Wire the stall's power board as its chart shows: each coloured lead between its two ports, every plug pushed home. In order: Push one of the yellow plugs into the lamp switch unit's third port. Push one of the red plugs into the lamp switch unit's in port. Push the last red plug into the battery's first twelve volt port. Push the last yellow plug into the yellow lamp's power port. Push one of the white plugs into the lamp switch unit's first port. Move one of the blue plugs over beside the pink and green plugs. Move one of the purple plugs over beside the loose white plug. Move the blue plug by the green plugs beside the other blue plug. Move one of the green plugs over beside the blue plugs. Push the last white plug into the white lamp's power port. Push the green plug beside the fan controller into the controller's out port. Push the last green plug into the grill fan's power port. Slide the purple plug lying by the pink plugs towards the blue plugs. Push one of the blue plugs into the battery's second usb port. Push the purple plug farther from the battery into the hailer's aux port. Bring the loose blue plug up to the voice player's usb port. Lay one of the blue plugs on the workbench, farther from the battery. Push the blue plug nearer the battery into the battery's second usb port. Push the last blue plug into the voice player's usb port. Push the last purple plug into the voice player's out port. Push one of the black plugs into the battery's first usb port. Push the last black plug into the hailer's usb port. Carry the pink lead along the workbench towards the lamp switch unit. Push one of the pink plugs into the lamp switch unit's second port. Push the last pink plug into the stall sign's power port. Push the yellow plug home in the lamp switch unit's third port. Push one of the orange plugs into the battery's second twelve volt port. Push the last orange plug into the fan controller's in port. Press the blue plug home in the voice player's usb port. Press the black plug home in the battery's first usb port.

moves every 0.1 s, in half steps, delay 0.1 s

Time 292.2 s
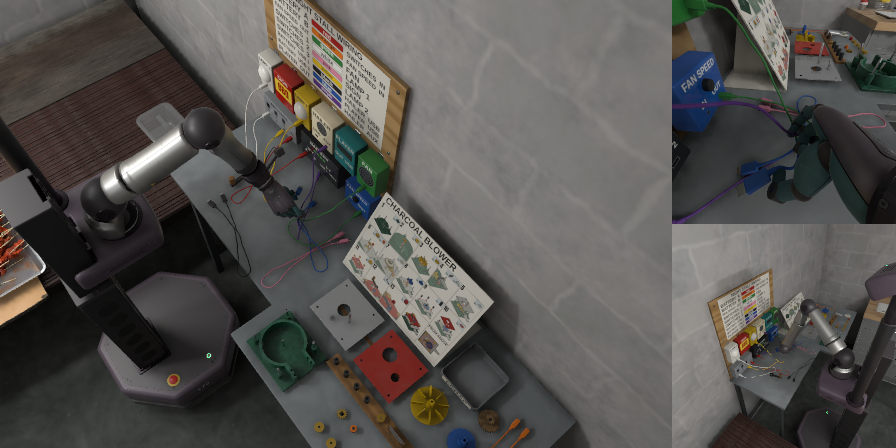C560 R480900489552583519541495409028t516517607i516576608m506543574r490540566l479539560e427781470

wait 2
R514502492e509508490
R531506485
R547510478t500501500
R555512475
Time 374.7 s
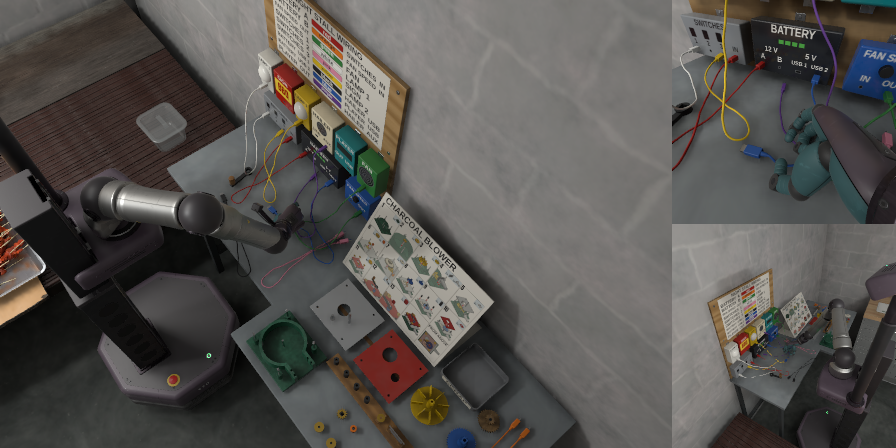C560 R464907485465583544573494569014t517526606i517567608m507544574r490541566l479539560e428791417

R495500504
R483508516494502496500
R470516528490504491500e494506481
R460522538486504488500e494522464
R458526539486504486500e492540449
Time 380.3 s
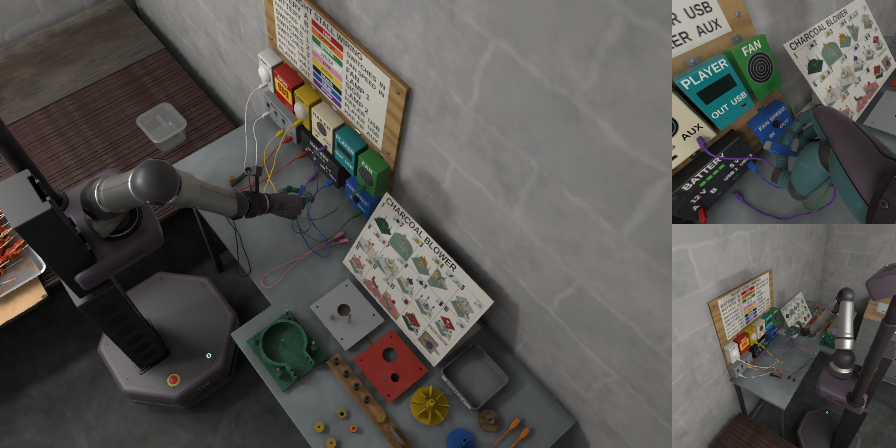C560 R483866482536558573590499456004t518533606i518559608m507545563r490543556l478542551e409764422

R538454508507546497500t500511494i502487493
R545454514506544498500t501511494
R552456526500540500500
R563456537497538503500
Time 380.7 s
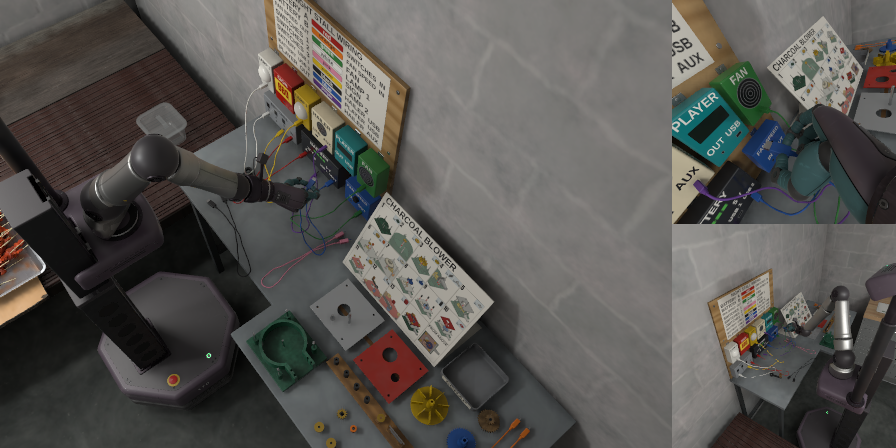C560 R490859483554554565577500436004t518533606i518559608m507545563r490543556l478542551e408759434

R562468544493530509500
R554484541489522515500
R542504532484514520500
R530520524480508524500t500510494i503489493e516512543
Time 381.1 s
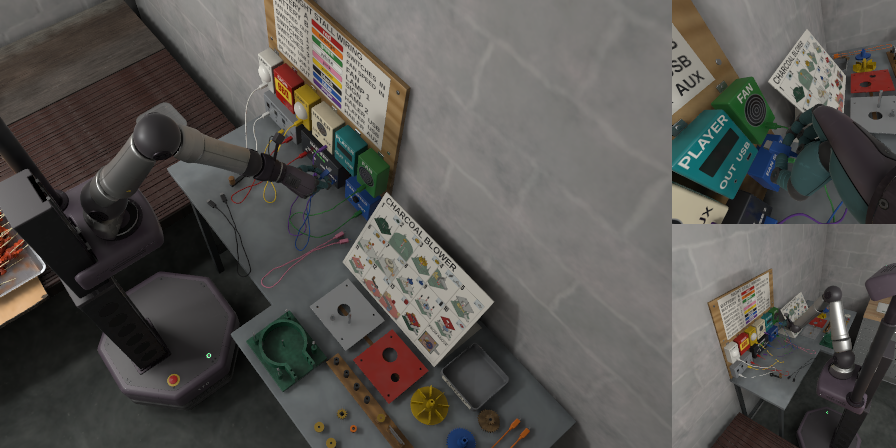C560 R500854488563558552564500423004t519533606i518559608m507545563r490543556l478542551e408757447

R524532520478504526500t499506497i501492496r500501499
R522536517477502529500t499504498i500494497
R520538518477500529500i500494497
R520538518477500529500
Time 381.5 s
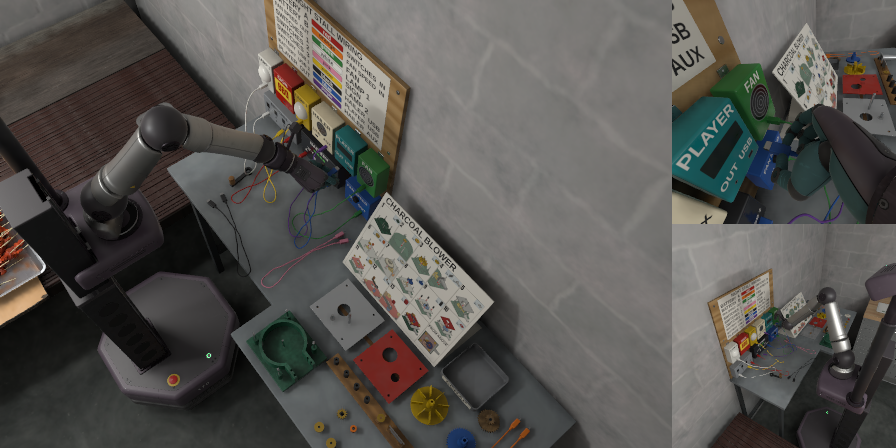C560 R505859491556571543561500421004t518533607i518559608m507545563r490543556l478542551e411760453

R521536519482500525500
R527530523488500518500
R524522520
hold
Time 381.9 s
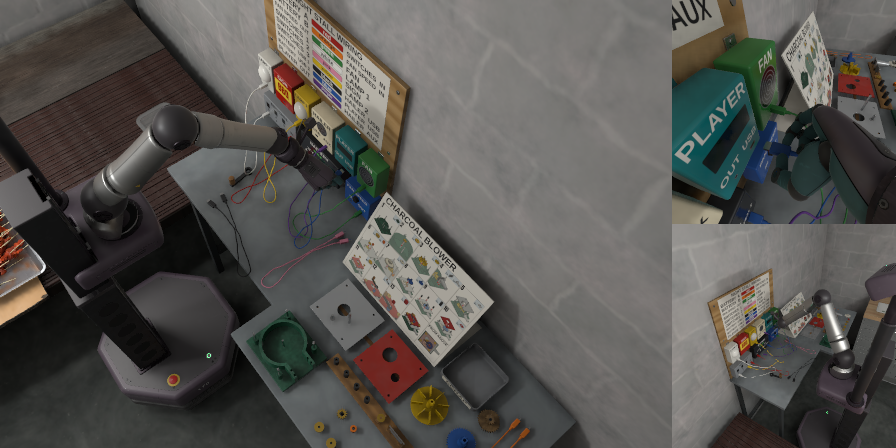C560 R508865494545582535561500421004t518533607i519559608m507545563r490543556l478542551e415764457

R506504504498500501500
hold
hold
hold
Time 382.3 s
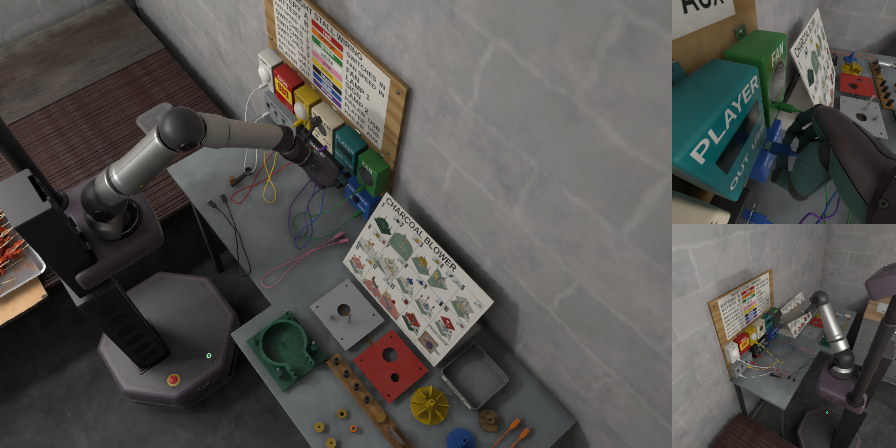C560 R510867496544583534561500421004t518533607i519559608m507545563r490543556l478542551e418766458

R503496503498500501500t500505497i501493496
R509496507496502502500t500506497
R511496511
R510498509i501492496
R508498508497504499500
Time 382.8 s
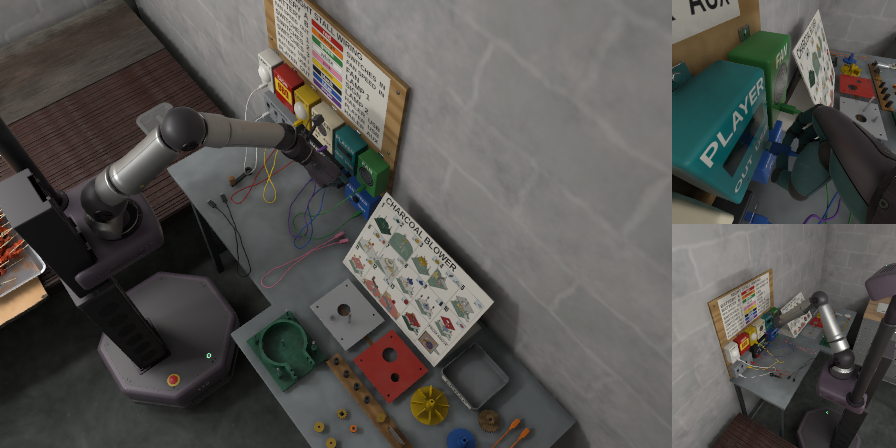C560 R512867497543584532561499421004t518533606i518559608m507545563r490543556l478542551e418767459

R505498507497508499500t501506497
R506498508500508500500t501507496i502491495
R506498508500508500500t502509495i502489494
R506496508t502511495i502488493
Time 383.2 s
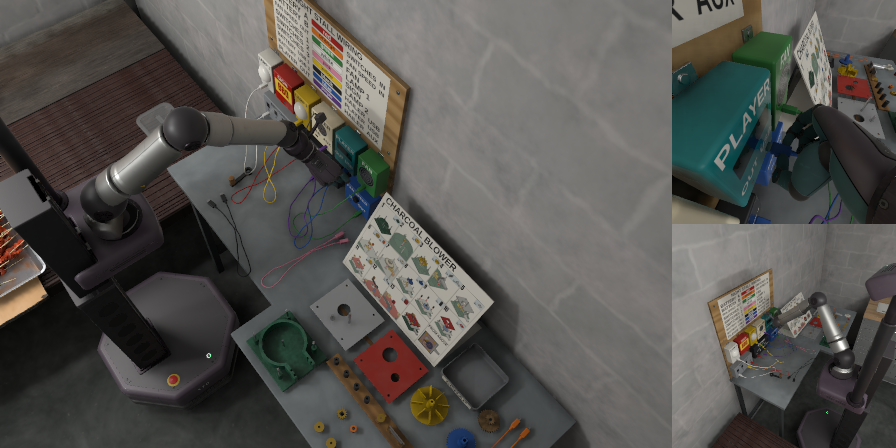C560 R513867497544584530558498419004t517533606i518559608m507545563r490543556l478542551e419768460

R508498510t503512494i503486492
R508496510t503513493i503485491
R508496510t503514492i503484490
hold
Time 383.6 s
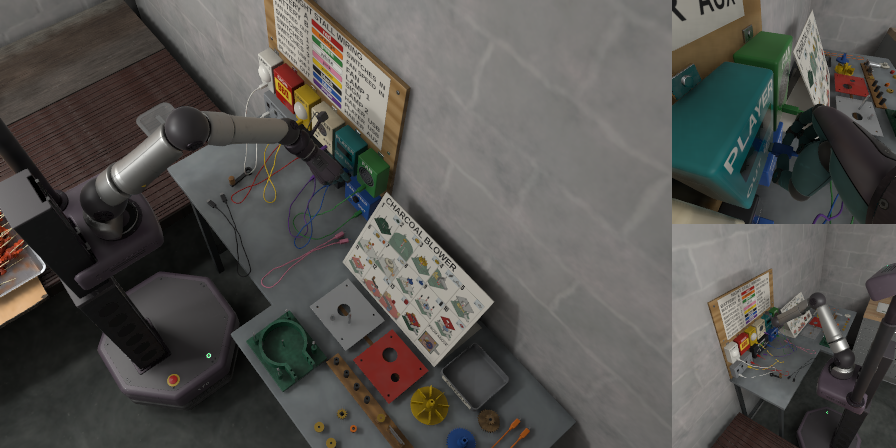C560 R513867498545585529556499417004t516533606i519559608m507545563r490543556l478542551e420769461

Rt504513493i501484490
hold
R503498507
hold
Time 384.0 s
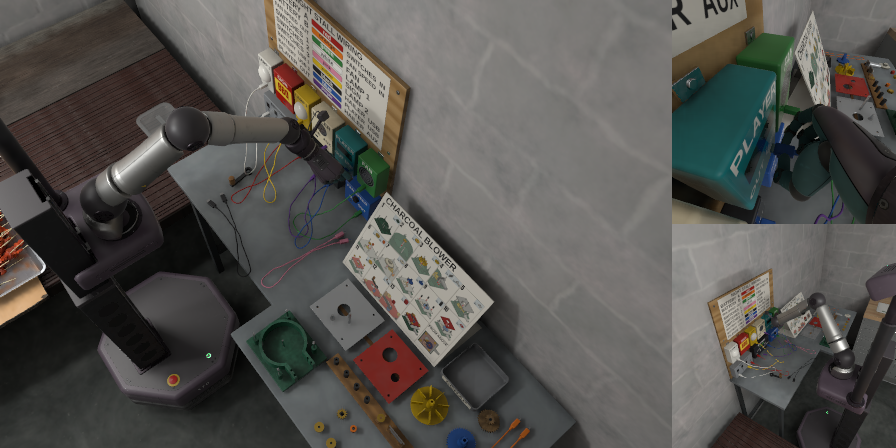C560 R514866498545584529556499417004t515534606i519560609m507545563r490543556l478542551e420770461

hold
R505500507t506518490i504480486
R506500508t506519489i504479485
R506500510t505520488
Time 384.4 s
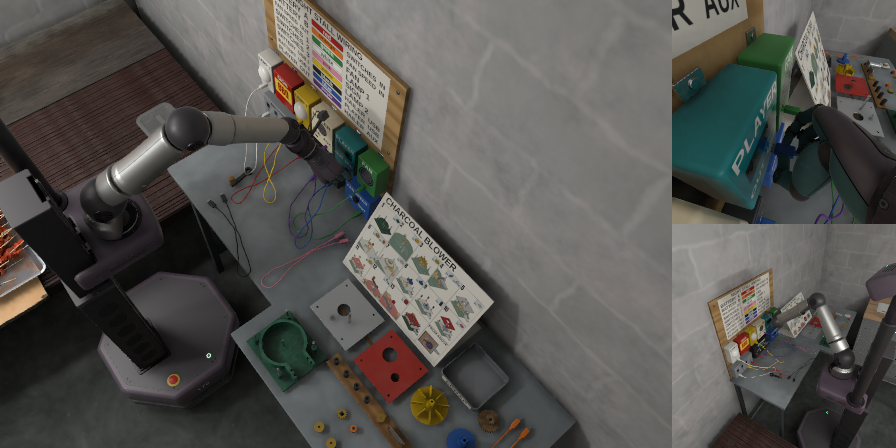C560 R514866499545584529556499417004t516533606i518560608m507545563r490543556l478542551e420770461

R508498510
R511498511
R512498512
hold
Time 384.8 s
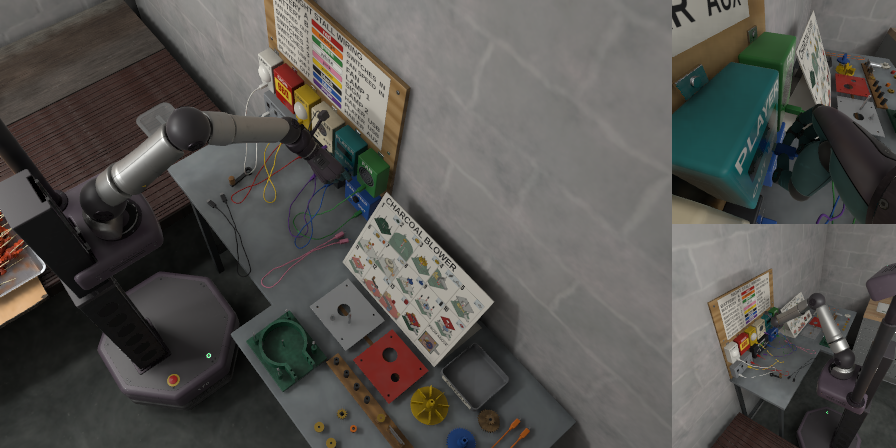C560 R514867499545585529556499417004t517533606i518560608m507545563r490543556l478542551e421770462

hold
hold
hold
R508498508
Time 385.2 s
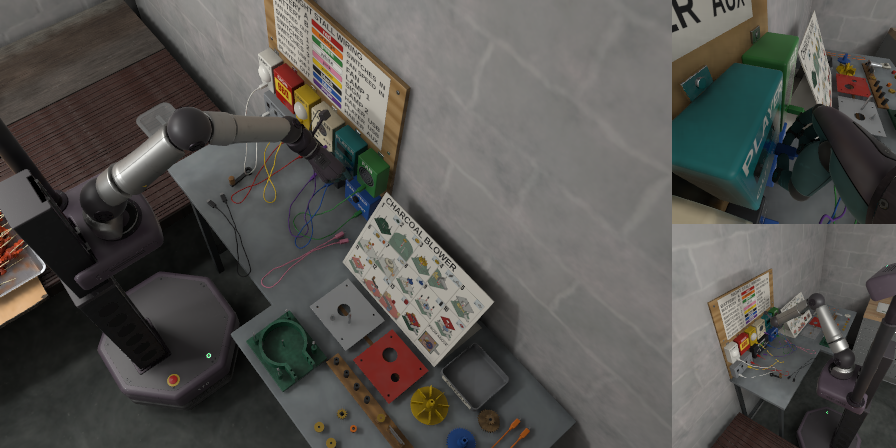C560 R515867499545585529556499417004t517533606i518560608m507545563r490543556l478542551e421771462

R510498509
hold
hold
hold
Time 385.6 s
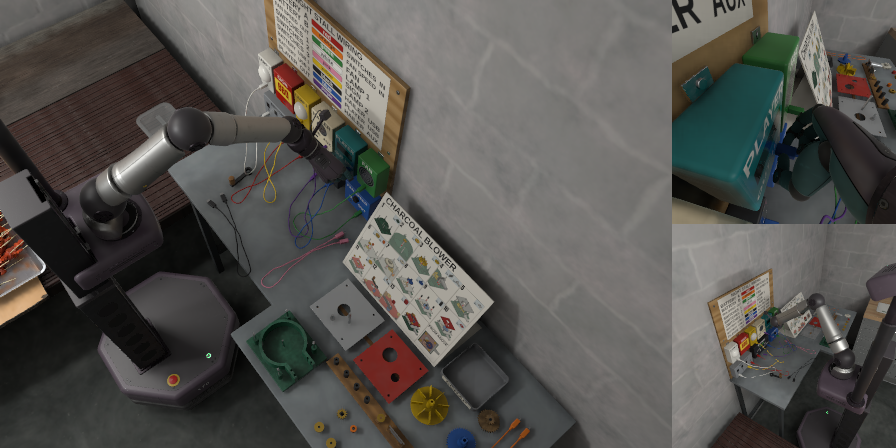C560 R515867499545585529556499417004t516533606i518560608m507545563r490543556l478542551e421771462

R505498507t505516492i504483489
R502498504t501506498i501494497
R501498502t500499500i500501500
R500498500t500496501i499503500
R497500497504496498500t500494502i499505500
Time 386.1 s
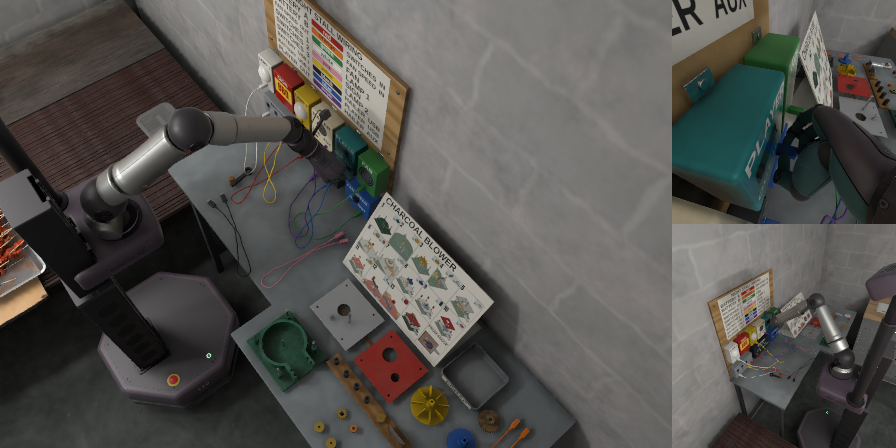C560 R515867500545584529556499417005t515533606i518561609m507545563r490543556l478542551e421771462

R492498492507494497500t501493500i499507499m500499505r500498504l500499504
R482482484507494495500t501497499i499505499m500499506l500499503
R470464474i500502499m500500506r500498506l501498505
R445446462t501501500m500500506l500500503
